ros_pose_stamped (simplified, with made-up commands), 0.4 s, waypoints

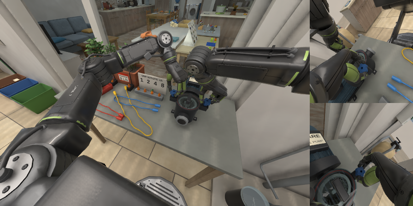R 498 -47 151, 1 -1 -100, 46 -89 1, 27, tips 13 25 124, 24 66 125, 6 68 125, -10 43 56, -22 42 51. L 496 109 153, 0 -1 -100, 42 91 -1, 27, tips 16 -26 124, 24 -67 125, 6 -69 125, -10 -43 56, -22 -42 51. Base. Head 24 46. Camera 96 33 482, 63 28 -72, 41 -91 0
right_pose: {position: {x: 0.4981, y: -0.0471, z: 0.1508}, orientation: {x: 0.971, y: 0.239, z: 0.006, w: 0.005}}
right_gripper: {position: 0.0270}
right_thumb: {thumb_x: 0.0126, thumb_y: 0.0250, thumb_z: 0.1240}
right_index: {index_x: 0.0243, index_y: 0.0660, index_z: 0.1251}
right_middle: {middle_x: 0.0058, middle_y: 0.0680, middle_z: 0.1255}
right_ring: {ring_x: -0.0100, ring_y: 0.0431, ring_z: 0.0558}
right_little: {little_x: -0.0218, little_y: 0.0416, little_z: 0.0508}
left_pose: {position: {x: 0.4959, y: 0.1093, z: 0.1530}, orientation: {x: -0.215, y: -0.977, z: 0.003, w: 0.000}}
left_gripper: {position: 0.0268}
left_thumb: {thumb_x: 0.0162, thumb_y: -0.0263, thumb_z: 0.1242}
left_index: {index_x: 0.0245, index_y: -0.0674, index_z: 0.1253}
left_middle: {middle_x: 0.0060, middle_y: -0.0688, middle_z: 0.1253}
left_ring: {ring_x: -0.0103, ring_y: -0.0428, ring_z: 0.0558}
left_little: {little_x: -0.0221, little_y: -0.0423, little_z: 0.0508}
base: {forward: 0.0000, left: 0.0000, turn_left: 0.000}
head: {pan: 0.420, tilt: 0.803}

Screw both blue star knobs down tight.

right_pose: {position: {x: 0.4985, y: -0.0454, z: 0.1511}, orientation: {x: 0.974, y: 0.227, z: 0.003, w: 0.007}}
right_gripper: {position: 0.0384}
right_thumb: {thumb_x: 0.0132, thumb_y: 0.0182, thumb_z: 0.1241}
right_index: {index_x: 0.0244, index_y: 0.0727, index_z: 0.1254}
right_middle: {middle_x: 0.0063, middle_y: 0.0742, middle_z: 0.1255}
right_ring: {ring_x: -0.0101, ring_y: 0.0422, ring_z: 0.0567}
right_little: {little_x: -0.0214, little_y: 0.0413, little_z: 0.0510}
left_pose: {position: {x: 0.4969, y: 0.1091, z: 0.1536}, orientation: {x: -0.227, y: -0.974, z: 0.002, w: 0.000}}
left_gripper: {position: 0.0382}
left_thumb: {thumb_x: 0.0164, thumb_y: -0.0193, thumb_z: 0.1244}
left_index: {index_x: 0.0247, index_y: -0.0740, index_z: 0.1257}
left_middle: {middle_x: 0.0060, middle_y: -0.0752, middle_z: 0.1256}
left_ring: {ring_x: -0.0102, ring_y: -0.0414, ring_z: 0.0569}
left_little: {little_x: -0.0215, little_y: -0.0419, little_z: 0.0510}
base: {forward: 0.0001, left: 0.0000, turn_left: 0.000}
